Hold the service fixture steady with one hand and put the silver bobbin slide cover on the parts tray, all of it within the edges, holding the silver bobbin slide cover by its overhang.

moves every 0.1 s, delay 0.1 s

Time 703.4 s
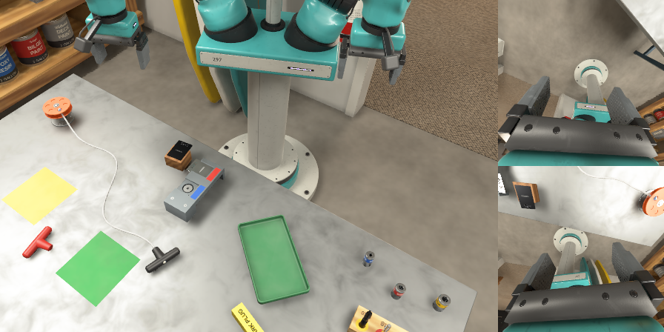C550 R427639444500600499402500517094 L561630422500600500401500516094

hold
R504504496500501500500
R510511489499503500500
R517520480498505501500
R523526474497506501500
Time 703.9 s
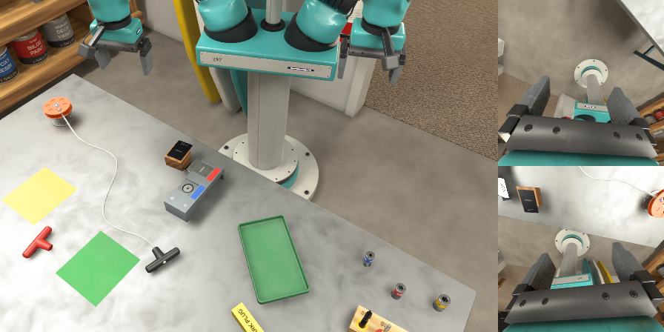C550 R430642440500600499402500521094 L561630422500600500401500516094

R527530469497507501500
R526531469497508501500
R527531469497507501500
R527531470497507501500
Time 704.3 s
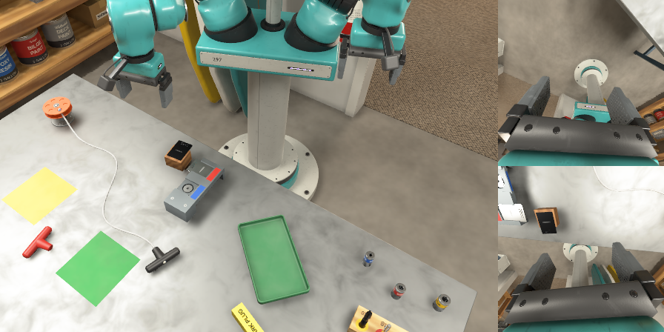C550 R441655428498600495405500531094 L561630422500600500401500516094

R525533471497507501500
R522535475497506501500
R516532482497504500500
R507525492498502500500
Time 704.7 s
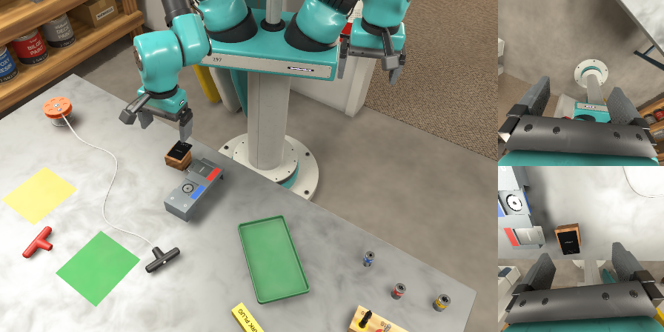C550 R452669416496600492408500540094 L561631422500600500401500516094

R502516497
R500508499
R500503500500500500500
hold
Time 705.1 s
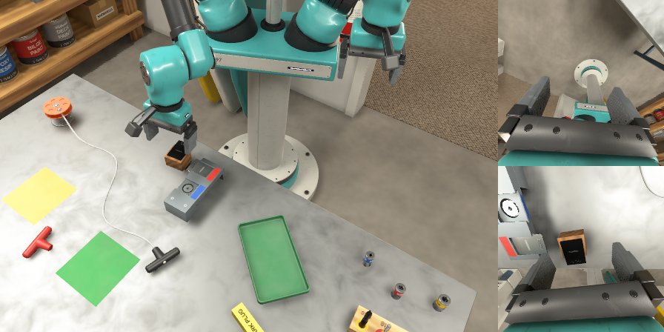C550 R453675415496599490409500541094 L561631422500600500401500516094

hold
R500501500
R499509501500501500500
R498517502500502500500
R498521501
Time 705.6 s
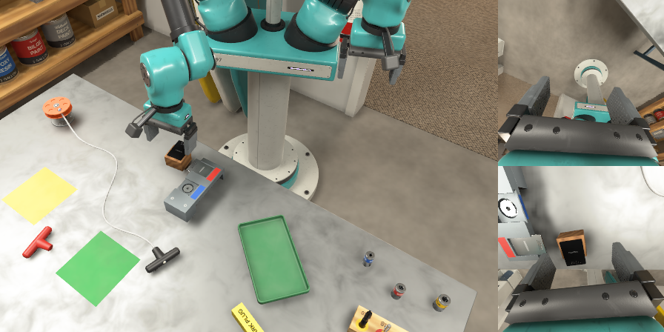C550 R453677415496599491409500542094 L561630422500600500401500516094

R498520501
R494514503
R491507505
R487501506
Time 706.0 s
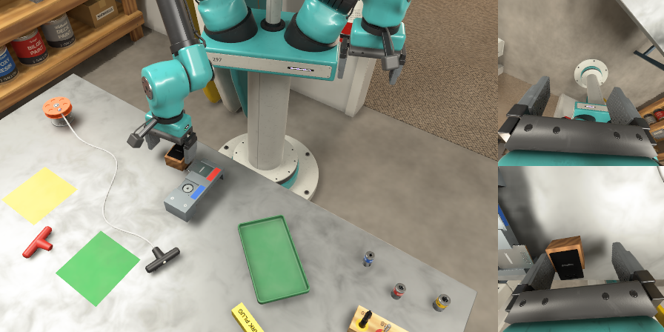C550 R451685416496599491410500543094 L561631422500600500401500516094

R484500507
R484500508
R487500507
R492500504
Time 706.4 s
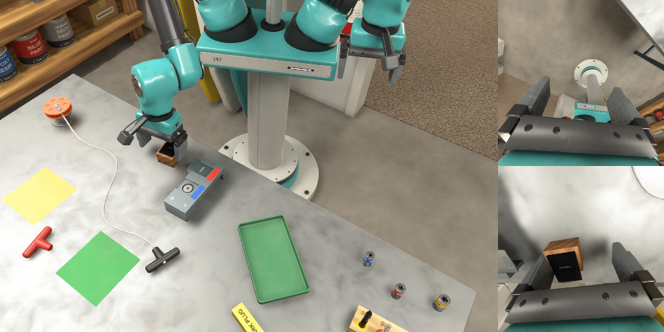C550 R445685419496599491410500543094 L561631422500600500401500516094

hold
R500500500
hold
R501498500 L499500500500501500466
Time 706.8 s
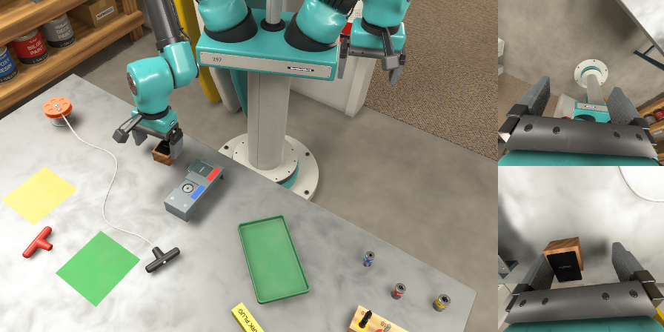C550 R443685420496599491410500543094 L561631422500600500401500516094

R504490498500499500500 L493503498500504501500
R507480496499498499500 L485506496499509502500
R506474493497495498500 L477509493498513504500
R504472492495491498500 L472510492498516505500
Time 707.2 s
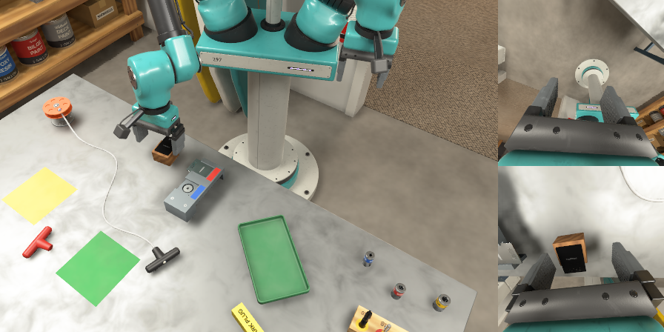C550 R445680419497599489409501540094 L556632421497600499403498526066

R502480490493488497500 L469511492498518505500
R500489488492486497500 L468511492498518505500
R498495487492486497500 L469512491498518505500
R499496487492486496460 L469512492498518505500
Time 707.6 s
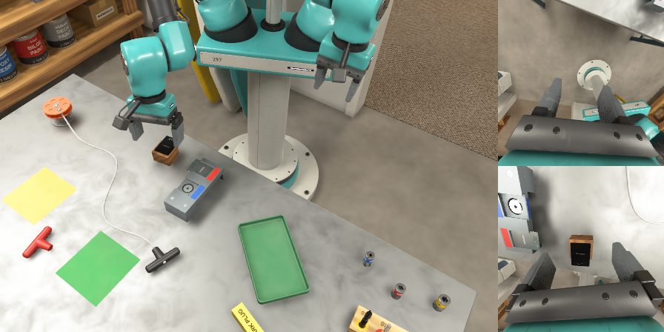C550 R445672414504598479403508522094 L543637416490599498414492550060

R499495488492486496500 L469511492498518505500
R499495488491485496500 L469511492498518505500
R500495488491486496500 L469511492497518505500
R500496487492486497500 L469511492497518505500
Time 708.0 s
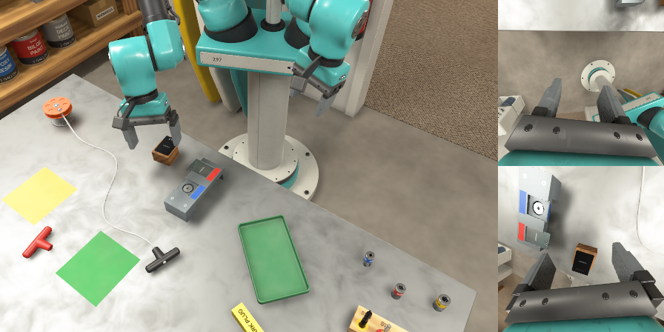C550 R445670409515594469401516499094 L530642413482598498431489572060

R501496487492486497500 L470511492498518505500
R502497487492485496500 L469512492498518505500
R503497486493486496500 L469512492498517505500
R503498485493486497500 L469511492498518505500
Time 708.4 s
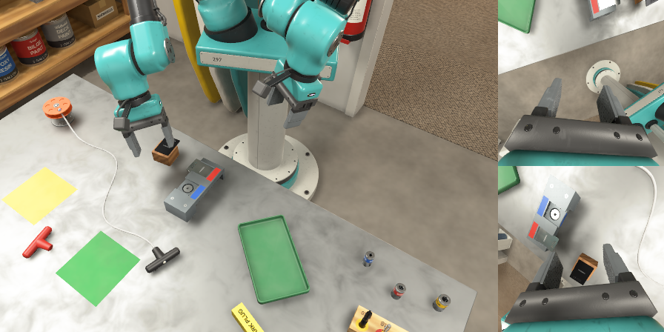C550 R446668403527589463405519477063 L516647409475597501454488588060

R504499485492485497500 L469511493498518505500
R506499485492485496500 L469511493498518505500
R507499483491486496500 L470512492498518505500
R508500482491486496500 L470511492498518505500
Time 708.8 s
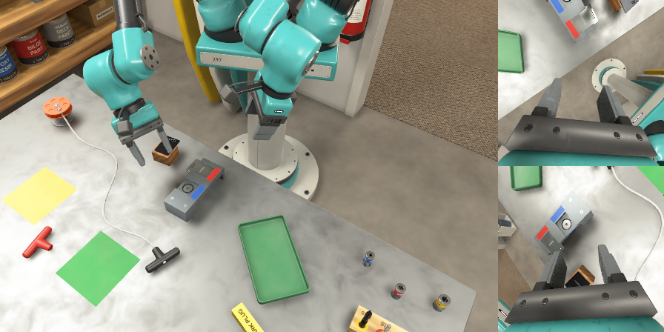C550 R448668396540582460413520455054 L503652405469595505481488597060

R508501483492486496500 L469511493498518505500
R508502483493486497500 L469512493498518505500
R508501484493487497500 L470512492498518505500
R508501486493489497500 L470512493498518505500
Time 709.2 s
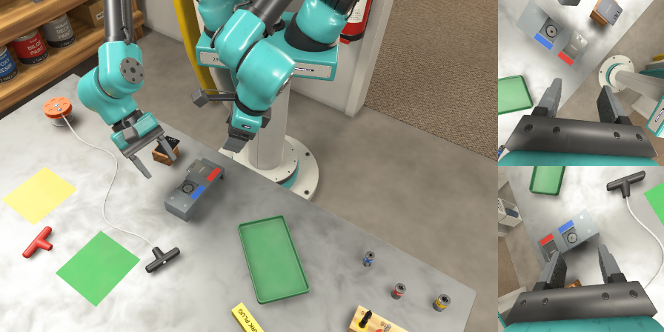C550 R452668389552576461426518436054 L490657402465593511508491599060

R507502487494490497500 L470512494498518506500
R507502486494490497500 L471514495498517506500
R507502486494489497500 L473519498498517505500
R506501487494490497500 L476522501498517504500
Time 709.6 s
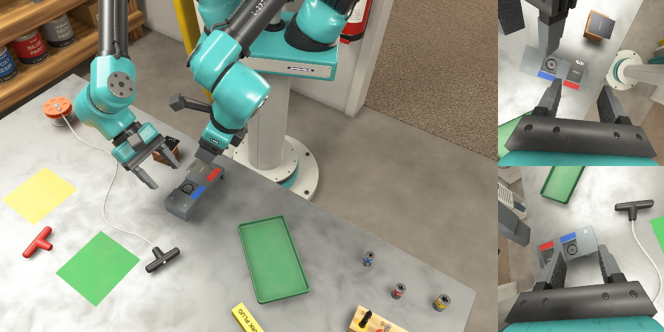C550 R455669383561570463437514423054 L477663399461590518535496594060

R505502489495492498500 L482521503499513504500
R504501493497494499500 L489516504499508503500
R503500496498496499500 L495510503499504501500
L498504502500502500500
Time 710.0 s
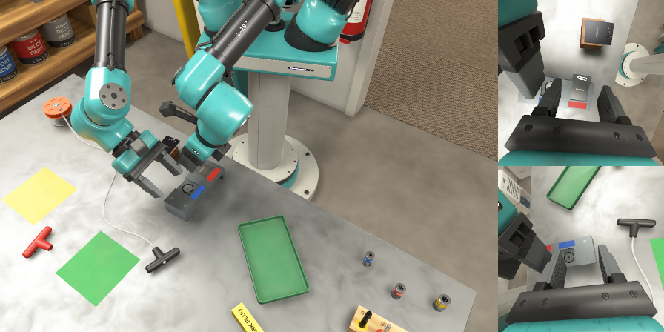C550 R457669379567566466447511416054 L470671400461589523551500586060

R500500499
L500501500
hold
hold
R504508498499500501500 L495503504499500500494
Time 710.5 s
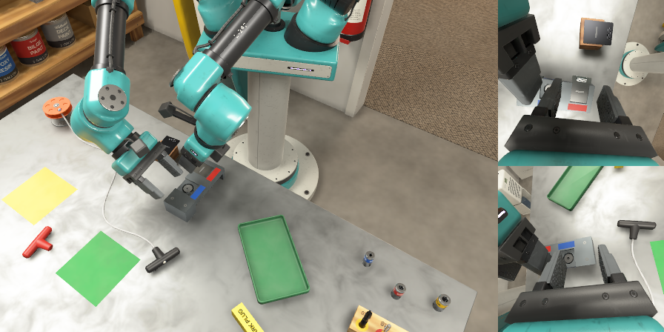C550 R457670379568565466448511415054 L470671400461589524552499586060

R507515497 L490507508
R507518497499500501500 L487509510
R504516498 L487509510500499499500
R502513499500500501500 L490510507499499499500
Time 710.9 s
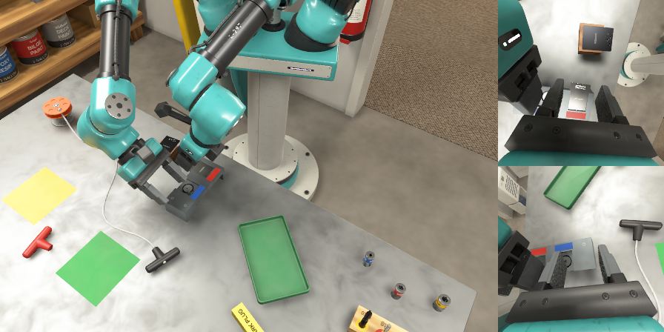C550 R459675378567566465448509415054 L466674403462589523552500586054

R500509500 L495512504
L499511502
R500501500500500500482 L500508500
R500500500 L501506499
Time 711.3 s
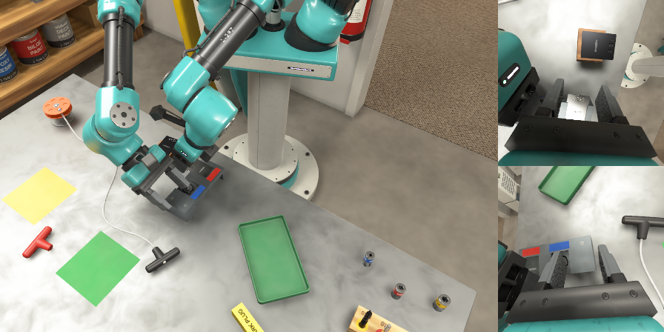C550 R460679377566566465447508415054 L464679405462590522551500586054

L502506499
hold
hold
L499500500500500500460
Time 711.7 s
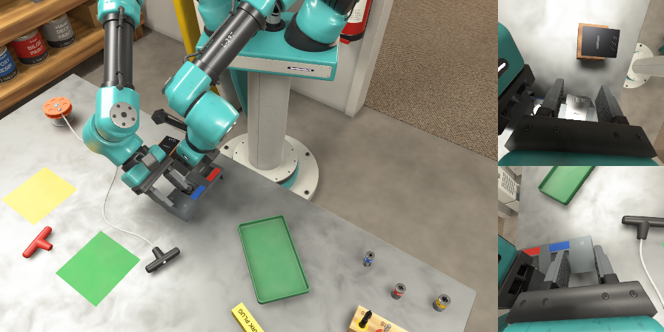C550 R460679377567566465448508415041 L464681405462590522551500586054

R500500500500500500490 L500500500500500500460
L500500500500500500460
hold
hold
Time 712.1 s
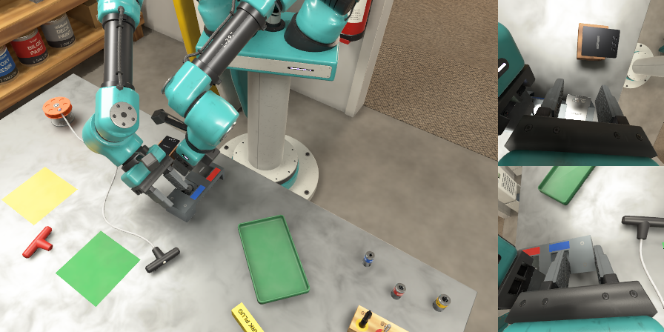C550 R460679377567566465447508415041 L464681405462590522551500586054

hold
L500500500500500500460
L500500500500500500460
L500500500500500500490
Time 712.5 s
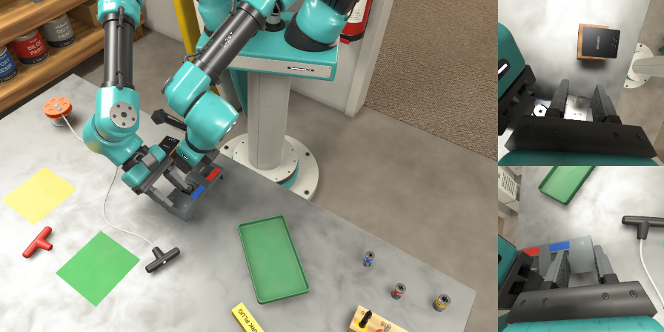C550 R460679377567566465447508415041 L464681405462590522551500586039

L500500500500500500490
L500500500500500500490
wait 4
L498500501
L495500503
L491500505
L489500507
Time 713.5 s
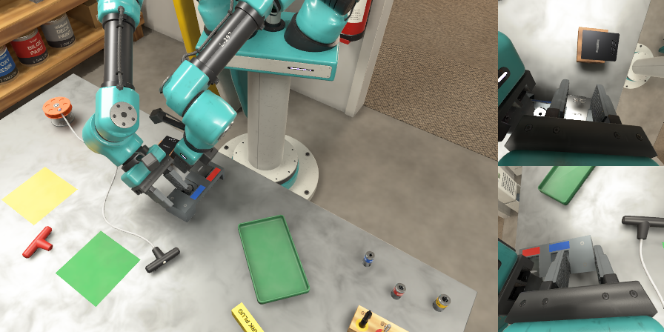C550 R460679377567566465448508415041 L462681406462590522551500586039

L487500508
L486500509
L485500510
L485499510
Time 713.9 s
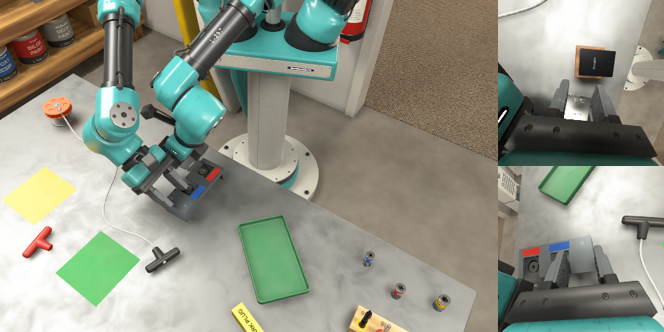C550 R460679377567566465448508415041 L457681409462590522551500586039

L489490507
L496481501
L507479489500497501500
L516483479500493501500
